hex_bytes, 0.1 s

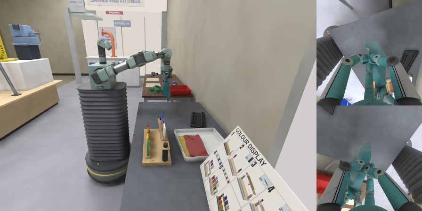R 78 312 1410, 0 100 1, -100 0 9, 10, tips 0 -7 142, -18 -10 133, -8 7 142. L 72 312 1565, 0 100 0, 96 0 29, 3, tips 0 10 146, 6 -5 144, -10 -5 144. Base. Camera 617, 1 37 93, 100 -1 0

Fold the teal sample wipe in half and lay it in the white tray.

7EF8057FE800800800FFF800800800800800800800800800811802800800800800FFF8008008008008008008008008008077D1800
